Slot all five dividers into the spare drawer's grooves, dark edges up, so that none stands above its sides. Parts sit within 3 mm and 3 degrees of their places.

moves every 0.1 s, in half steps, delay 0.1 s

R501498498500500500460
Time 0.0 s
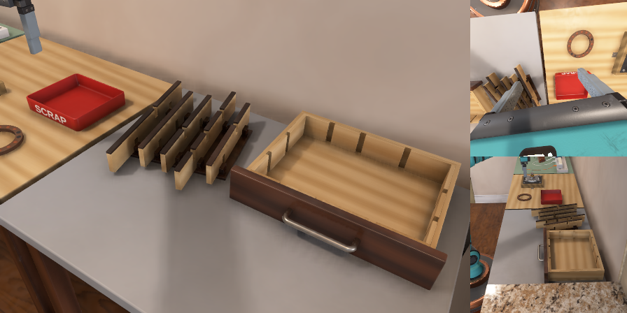C538 R399584433500600500408500540110

R509500500500500500460
R521506502503500499460
R544514506505500498460
R571524511509498496466
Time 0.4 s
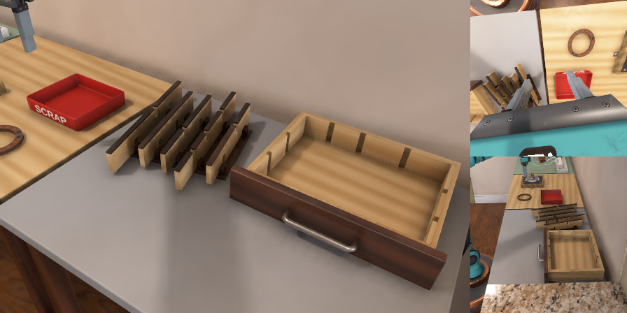C538 R401585433500600501408500540049

R597532517512498495500
R619540521514496494500
R633546524517496493500
R640548525519496494500
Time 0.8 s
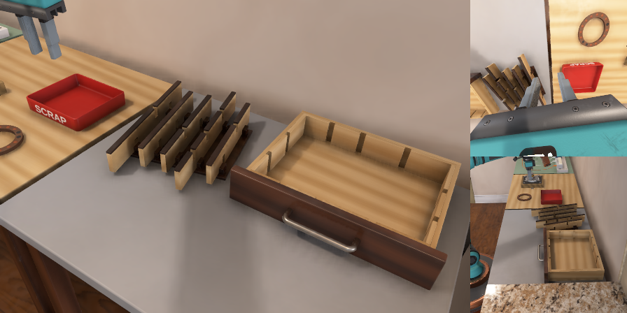C538 R418591437503600507408500538036

R641550525520498492500
R643548526520498492500
R645550527518498491500
R645550527518496491500
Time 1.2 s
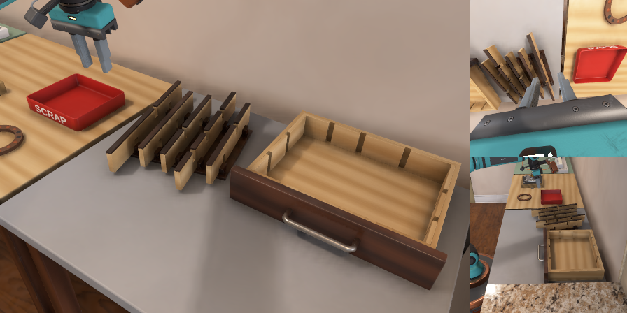C538 R440599441506598517407499537036

R645552527518496491500
R643552526520496492500
R641554527520498492500
R639556526520498492500
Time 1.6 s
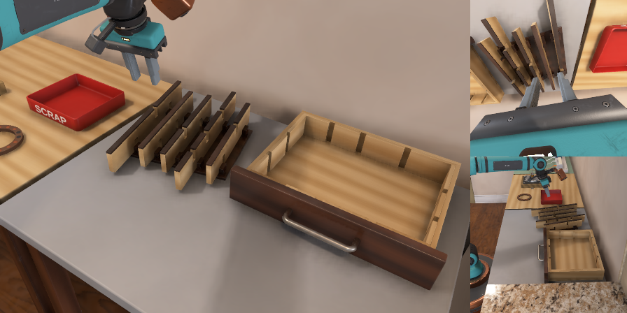C538 R462607446509596527406499535036

R634562526517498493500
R631568525517498493500
R612568522517498493500
R589568515514498494500
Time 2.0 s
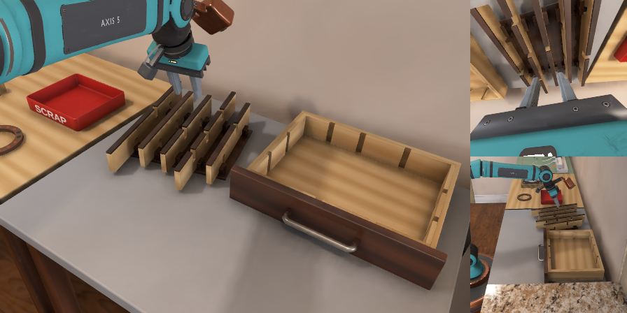C538 R482618450512593535406499534036

R559558511512498495500
R535548506
R516534504
R506524501
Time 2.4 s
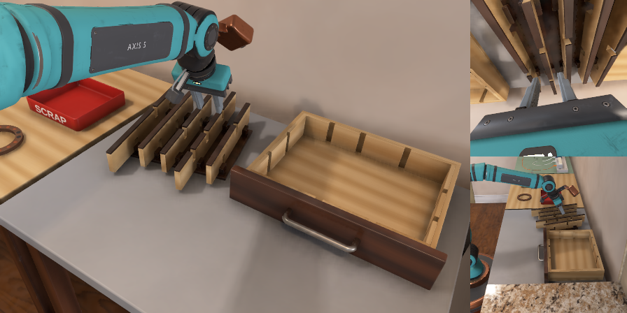C538 R490626451514591540406500533036

hold
R501506498
hold
hold
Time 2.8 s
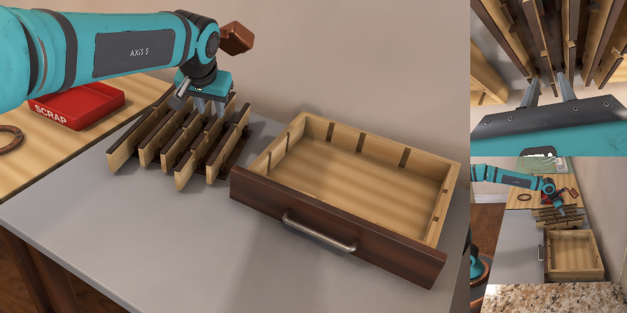C538 R490628451514591540406500533036

hold
hold
hold
R499496497
R497496496
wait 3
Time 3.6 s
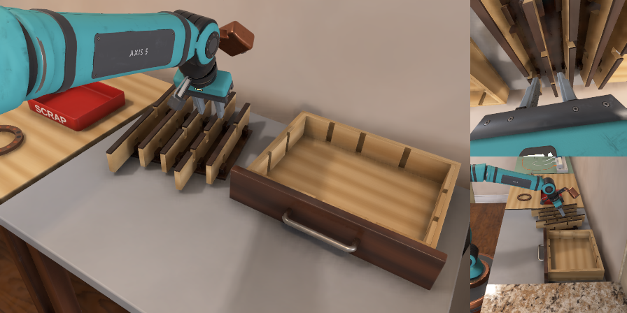C538 R490628451514591540406500533036

hold
R498508499
R498522499
R498542499
R500556500
R500558500
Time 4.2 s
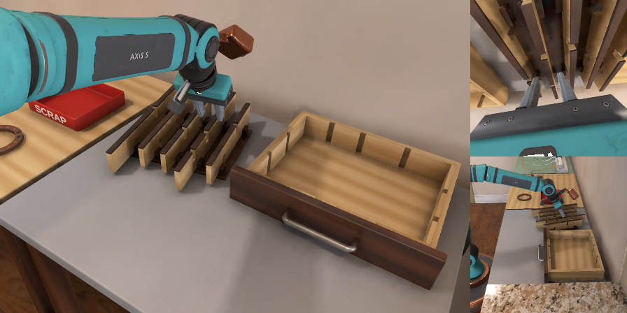C538 R490632451514591540406500533036

R500550500
R499540497
R497532496
hold
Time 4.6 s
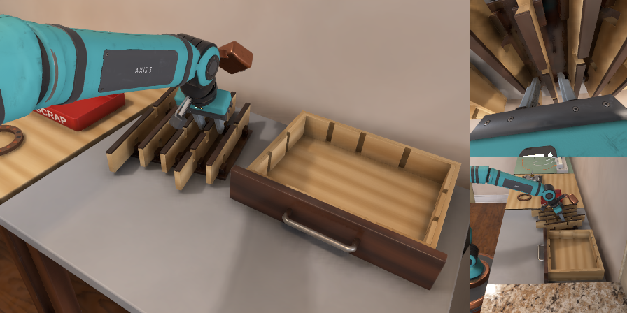C538 R490641451514591540406500533036

hold
hold
R499500497500500500464
hold
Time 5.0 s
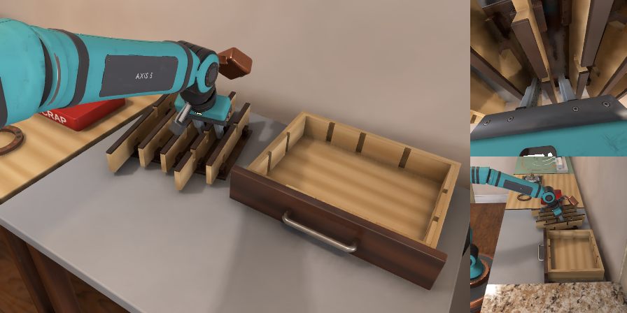C538 R490642451514591540406500533036

hold
hold
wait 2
R500486500
R500470500
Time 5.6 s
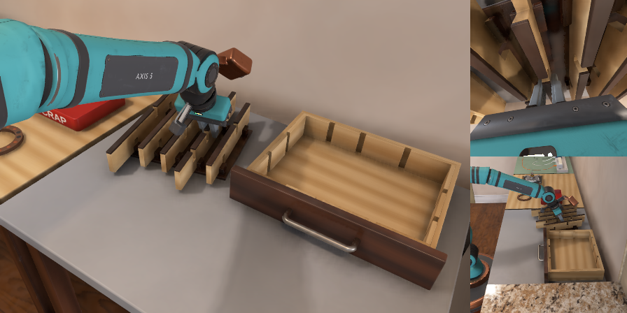C538 R490642451514591540406500533012

R500442500
R499418497
R505390494500504500500
R515378487500510500500
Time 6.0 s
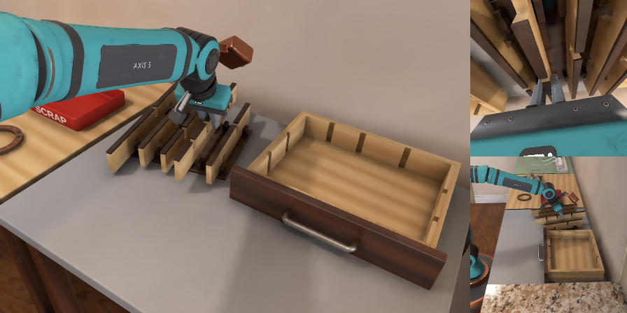C538 R490632451514591540406500533012

R545384469500530500500
R575406448501552498500
R601438427501572498500
R616464415501584498500
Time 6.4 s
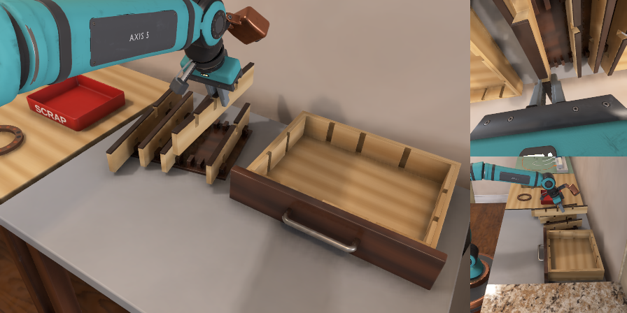C538 R499617445522591536415499553012

R626482408501588498500
R627492407499590497500
R628496405498592499500
R626498404498592499500
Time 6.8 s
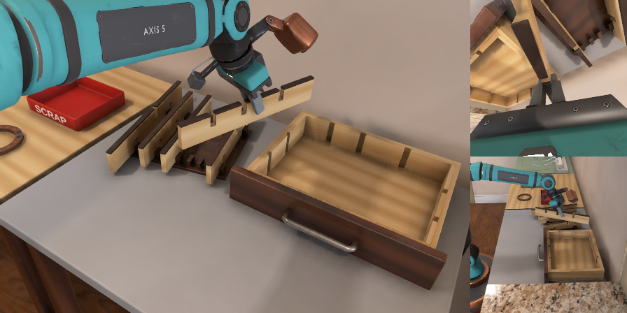C538 R519615431536591522450499587012

R627498402498592499500
R624498403499592497500
R622498402498592499500
R620502403498592499500
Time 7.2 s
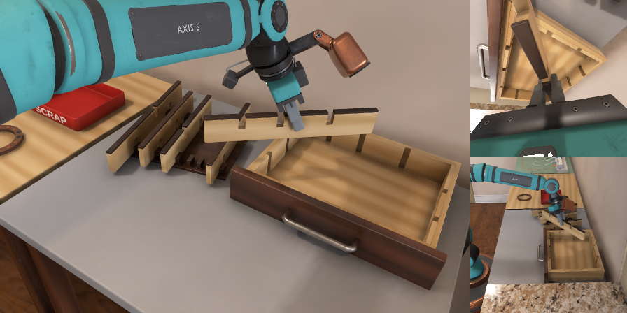C538 R541614414542591499504499600012

R616506406498590499500
R606518412496584498500
R585530428496568498500
R562542448498548499500
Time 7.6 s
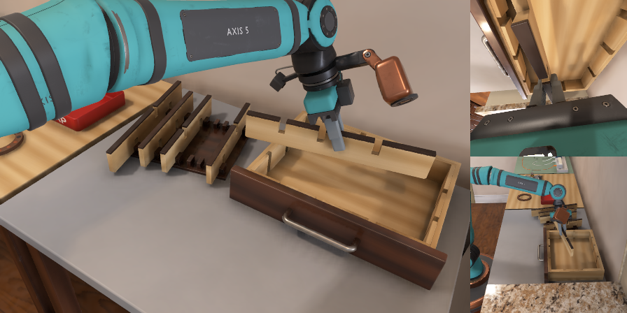C538 R557618401538591481545500589012

R536546469498528499500
R517542484
R505534494
R499526497500502500500
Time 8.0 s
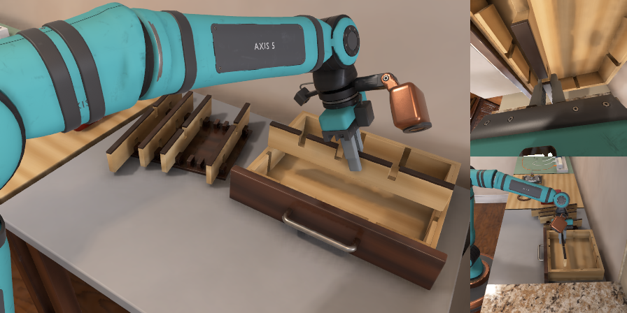C538 R560624398536591478553500585012

R498518499
R498512499
hold
hold
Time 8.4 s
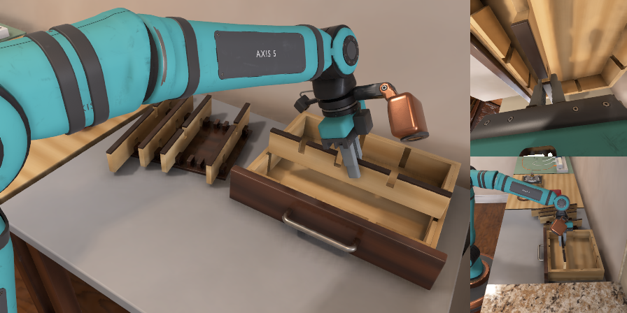C538 R561627398536591478553500585012

hold
R496496498
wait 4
R496496500
hold
hold
hold
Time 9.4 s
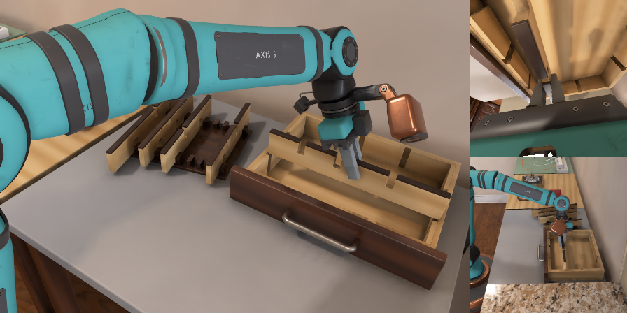C538 R560627398536591478553500585012

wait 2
R496498500
hold
R496502500
R497504501
R497508501
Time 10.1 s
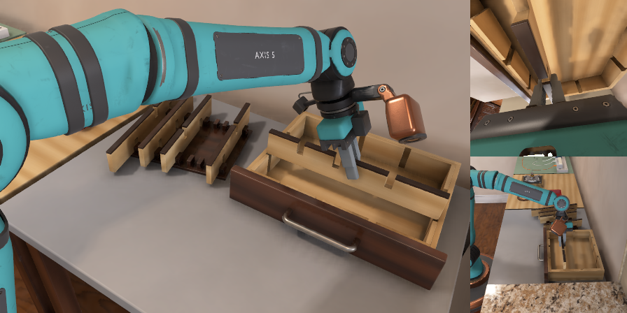C538 R560628398536591478553500585012

R498508499
R496508498
hold
hold
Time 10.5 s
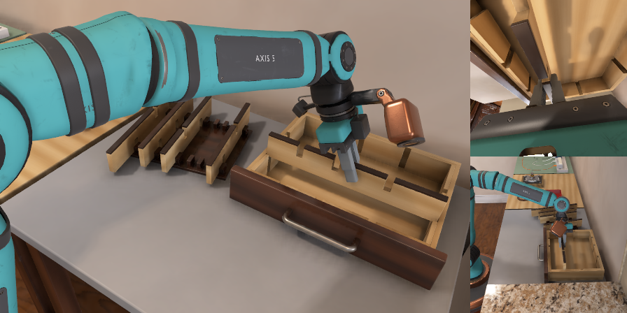C538 R560630398536591478553500585012

R498498499
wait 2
R498506499
R498514499
R498524499
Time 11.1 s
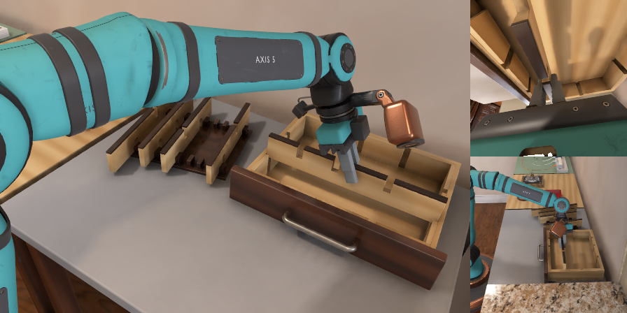C538 R560631398536591478553500585012

R496530498
R496534498
R496536498
R498534499
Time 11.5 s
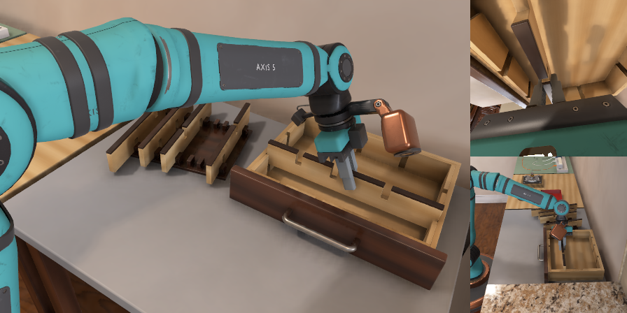C538 R560636398536591478553500585012

R498530499
R498524499
R496516500
R496510500
